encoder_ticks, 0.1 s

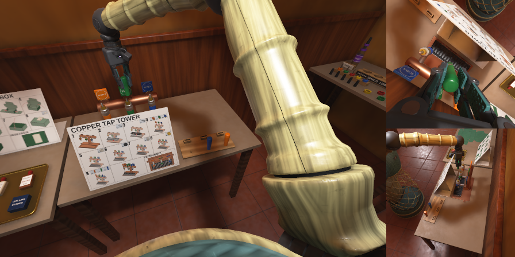R joints 125 9 41 69 -39 -73 18, 894 -34 1086, -3 0 -100, -28 96 1, 24. Torso joints 623. Base. Camera 126 -33 1475, 66 -29 -69, -40 -92 0
3472,2155,2513,2838,1608,1222,2258,24,623,0,0,2048

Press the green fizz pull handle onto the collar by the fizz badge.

3452,2135,2509,2800,1606,1233,2254,0,623,0,0,2048
